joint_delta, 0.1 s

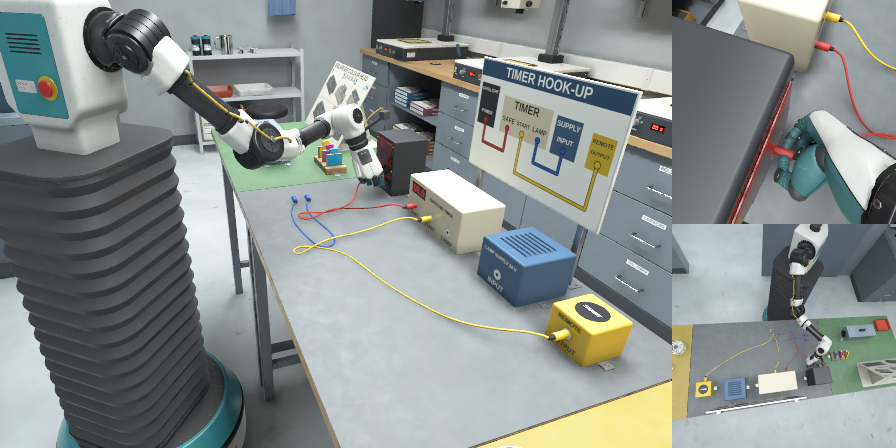R joints 25 32 65 7 -84 142, 489 -580 30, 61 -6 -79, -67 -57 -47, 1, tips 17 35 105, 18 57 108, 6 45 62, -10 43 55, -22 42 50. Torso joints 415. Base. Camera -804 -888 567, 84 29 -46, 33 -94 1

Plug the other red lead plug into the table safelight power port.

R515499480494513495499t503519489i504480486m500500500r500500500l501499500 B500500500
